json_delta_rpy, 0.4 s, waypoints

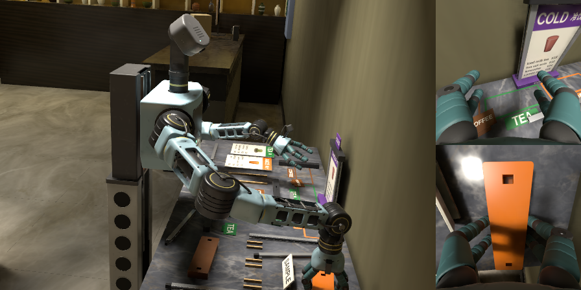R 525 -391 20, 0 0 -100, 99 -12 0, 52, tips 19 -34 130, 19 34 131, -19 34 131, -19 -34 131. L 512 278 141, 87 -27 -40, -29 -96 0, 92, tips 19 54 131, 19 -54 131, -19 -53 132, -19 54 131. Base. Camera 310 -1424 782, -8 94 -34, 99 10 5

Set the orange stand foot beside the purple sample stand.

{"right": {"position": {"x": 0.5, "y": 0.3, "z": 23.1}, "grip": 0.33, "thumb": {"thumb_x": 0.0, "thumb_y": 24.7, "thumb_z": -7.3}, "index": {"index_x": 0.0, "index_y": -40.4, "index_z": -15.9}, "middle": {"middle_x": 0.0, "middle_y": -39.3, "middle_z": -14.7}, "ring": {"ring_x": 0.0, "ring_y": 37.4, "ring_z": -14.6}}, "left": {"position": {"x": 0.2, "y": -0.4, "z": 0.0}, "thumb": {"thumb_x": 0.0, "thumb_y": -0.5, "thumb_z": -0.1}, "index": {"index_x": 0.0, "index_y": 0.1, "index_z": 0.0}, "middle": {"middle_x": 0.0, "middle_y": -0.4, "middle_z": -0.1}, "ring": {"ring_x": 0.0, "ring_y": 0.3, "ring_z": 0.0}}, "base": {"forward": -0.2, "left": 0.0, "turn_left": 0.0}}
